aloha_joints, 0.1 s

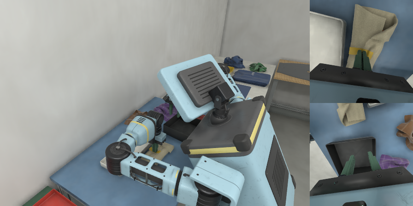R joints 150 49 -103 118 112 -89 -24, 432 -214 152, 0 1 -100, 100 0 0, 40. L joints 122 14 -91 103 92 -89 -1, 437 -4 31, 0 0 -100, -100 0 0, 2. Torso joints 363. Base. Camera -28 707 821, 47 -72 -50, -84 -54 -1
[2.136, 0.240, -1.596, 1.797, 1.599, -1.551, -0.015, 0.02, 2.626, 0.863, -1.801, 2.056, 1.952, -1.561, -0.416, 0.36, 0.363, 0.000, 0.000, 0.000]

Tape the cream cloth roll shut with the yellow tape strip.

[2.139, 0.240, -1.593, 1.798, 1.602, -1.554, -0.014, 0.05, 2.626, 0.862, -1.801, 2.056, 1.953, -1.561, -0.416, 0.36, 0.363, 0.000, 0.000, 0.000]
